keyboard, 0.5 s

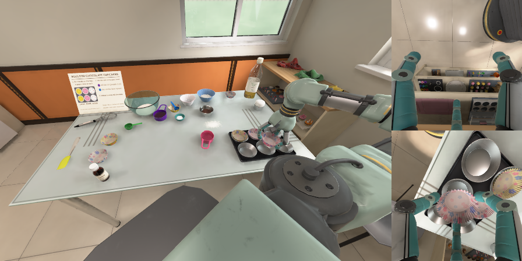R 347 455 406, 0 100 0, -22 0 98, 75, tips 0 -44 147, 40 23 147, -40 23 147. L -506 407 -446, 0 100 0, 77 0 64, 142, tips 0 82 147, 71 -41 147, -71 -41 147. Base. Head -40 45. Camera 547, 0 70 71, 100 0 0

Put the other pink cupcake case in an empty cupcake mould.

R> a1 f37 w2 x20 thumb 0 5 -1 index -6 -4 -1 middle 6 -3 -1
